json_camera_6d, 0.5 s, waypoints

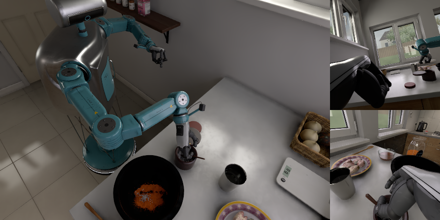R 120 168 717, 52 67 52, -42 74 -53, 13, tips 18 27 106, 17 67 107, 6 44 74. L -23 -261 1024, 18 98 -3, -79 16 60, 0, tips 21 -44 81, 17 -47 124, 6 -44 74. Camera 773, 5 -66 -75
{"right": {"position": [0.120, 0.168, 0.717], "rotation": [0.742, -0.060, -0.668, -0.418, 0.737, -0.531], "gripper": 0.013, "thumb": [0.018, 0.027, 0.106], "index": [0.017, 0.067, 0.107], "middle": [0.006, 0.044, 0.074]}, "left": {"position": [-0.023, -0.261, 1.024], "rotation": [-0.590, 0.087, -0.802, -0.787, 0.160, 0.596], "gripper": 0.000, "thumb": [0.021, -0.044, 0.081], "index": [0.017, -0.047, 0.124], "middle": [0.006, -0.044, 0.074]}}

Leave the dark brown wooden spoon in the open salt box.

{"right": {"position": [0.124, 0.144, 0.676], "rotation": [0.756, -0.083, -0.650, -0.375, 0.759, -0.532], "gripper": 0.013, "thumb": [0.018, 0.027, 0.106], "index": [0.017, 0.066, 0.107], "middle": [0.006, 0.044, 0.074]}, "left": {"position": [-0.023, -0.261, 1.024], "rotation": [-0.590, 0.088, -0.802, -0.787, 0.160, 0.596], "gripper": 0.000, "thumb": [0.021, -0.045, 0.081], "index": [0.017, -0.047, 0.124], "middle": [0.006, -0.044, 0.074]}}
